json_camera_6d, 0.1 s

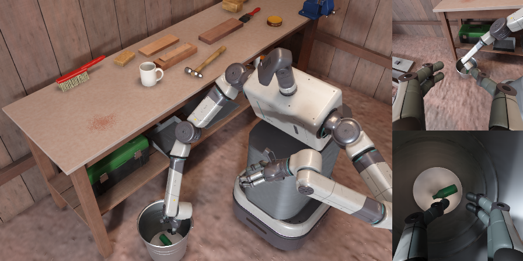R -149 500 1939, -38 52 77, -34 -85 40, 30, tips 0 -24 145, 12 23 147, -12 23 147. L 175 154 1303, -76 22 62, 48 -47 75, 51, tips 0 35 146, 12 -34 146, -12 -34 147. Camera 1890, -1 -72 -69
{"right": {"position": [-0.149, 0.500, 1.939], "rotation": [-0.860, 0.106, -0.500, -0.339, -0.850, 0.403], "gripper": 0.030, "thumb": [0.000, -0.024, 0.145], "index": [0.012, 0.023, 0.147], "middle": [-0.012, 0.023, 0.147]}, "left": {"position": [0.175, 0.154, 1.303], "rotation": [-0.448, -0.858, -0.250, 0.475, -0.466, 0.746], "gripper": 0.051, "thumb": [0.000, 0.035, 0.146], "index": [0.012, -0.034, 0.146], "middle": [-0.012, -0.034, 0.147]}}

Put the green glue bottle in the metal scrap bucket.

{"right": {"position": [-0.121, 0.481, 1.902], "rotation": [-0.852, 0.088, -0.517, -0.317, -0.871, 0.375], "gripper": 0.030, "thumb": [0.000, -0.024, 0.145], "index": [0.012, 0.023, 0.147], "middle": [-0.012, 0.023, 0.146]}, "left": {"position": [0.175, 0.155, 1.303], "rotation": [-0.448, -0.858, -0.251, 0.475, -0.466, 0.746], "gripper": 0.052, "thumb": [0.000, 0.035, 0.146], "index": [0.012, -0.033, 0.146], "middle": [-0.012, -0.035, 0.147]}}
